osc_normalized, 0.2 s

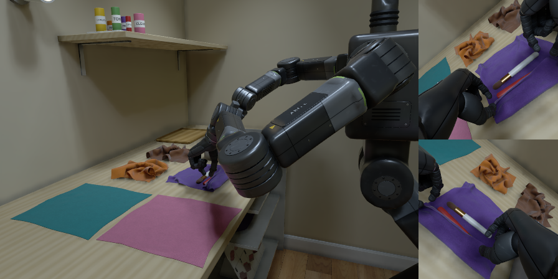R 480 -66 865, -19 15 -97, 97 18 -16, 10, tips 15 29 125, 15 64 126, 6 44 74, -10 40 66, -22 39 60. L 470 93 853, -5 -13 -99, -98 18 3, 3, tips 16 -34 122, 16 -60 123, 6 -43 73, -10 -40 65, -21 -40 58. Base. Camera 77 939 1191, 40 -89 -24, -91 -41 -2

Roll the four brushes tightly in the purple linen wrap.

[-0.005, 0.029, -0.039, 0.016, 0.068, -0.019, 0.80, 0.000, 0.000, 0.000, 0.000, 0.000, 0.000, 0.000, 0.000, 0.000, 0.000, 0.000, 0.000, 0.000, 0.000, 0.000, -0.011, 0.016, -0.061, -0.005, 0.004, 0.018, 0.85, -0.008, -0.006, 0.002, -0.003, 0.008, 0.001, 0.000, 0.005, -0.001, 0.000, 0.000, 0.000, -0.001, 0.008, 0.000, 0.000, 0.000, 0.000]
